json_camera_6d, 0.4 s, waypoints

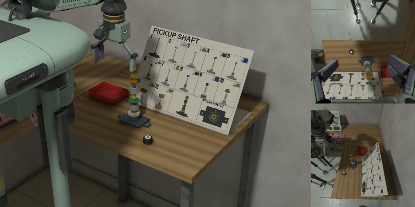R -125 -118 1609, -1 88 48, -83 -28 49, 120. Base. Camera 953, 1 -88 -48
{"arm": {"position": [-0.125, -0.118, 1.609], "rotation": [-0.563, 0.393, -0.727, -0.827, -0.281, 0.488], "gripper": 0.120}, "base": [0.000, 0.000, 0.000]}

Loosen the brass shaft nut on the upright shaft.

{"arm": {"position": [-0.111, -0.134, 1.640], "rotation": [-0.390, 0.441, -0.808, -0.921, -0.199, 0.335], "gripper": 0.080}, "base": [0.000, 0.000, 0.000]}
